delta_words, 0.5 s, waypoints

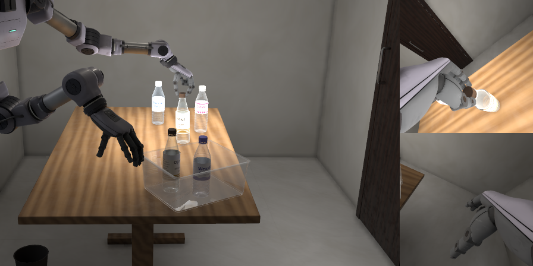R -199 528 1322, 0 100 0, 96 0 -27, 96, tips 15 -12 123, 26 105 124, 5 106 125, -16 106 122, -40 102 103. L -51 589 2268, 0 100 0, -100 0 -6, 25, tips 15 -21 125, 22 -61 126, 5 -62 126, -11 -40 66, -27 -38 60. Base. Camera 826, 1 32 95, 100 -4 0

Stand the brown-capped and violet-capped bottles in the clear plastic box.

R right 0 L right 7 up 60 near 32 cw 5 close 16t501486497i500505498m500506497r500500496l500500497 B500500500
